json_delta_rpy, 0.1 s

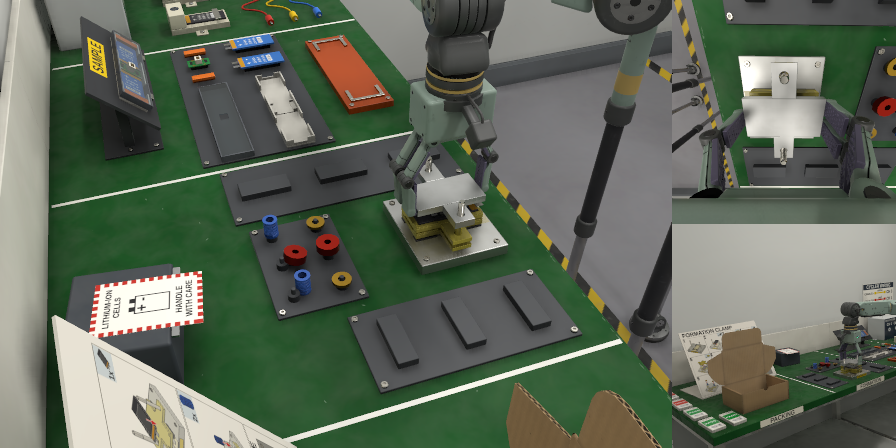R 568 289 65, 0 0 -100, 98 20 0, 91. Base. Camera 758 946 589, -6 -76 -65, -99 11 -3

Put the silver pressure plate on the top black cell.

{"arm": {"position": {"x": -0.1, "y": 0.1, "z": -1.9}, "grip": 0.67}}
